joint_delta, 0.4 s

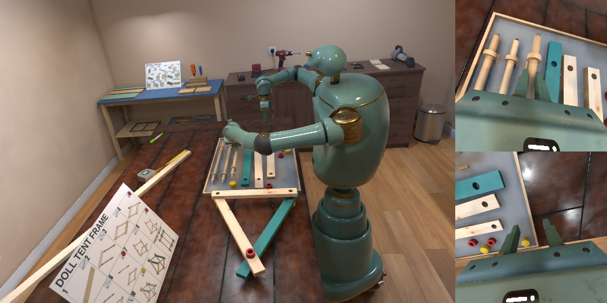R joints 104 74 -93 125 -123 112 14, 380 -329 122, 0 0 -100, 0 -100 0, 48. L joints 87 3 -94 63 -82 53 -57, 537 -150 61, 0 -70 -71, -100 0 0, 14. Torso joints 339. Base. Camera 338 1314 825, 15 -87 -48, -99 -11 -12

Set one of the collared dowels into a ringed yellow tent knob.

L616635466688479588590486 B500500500
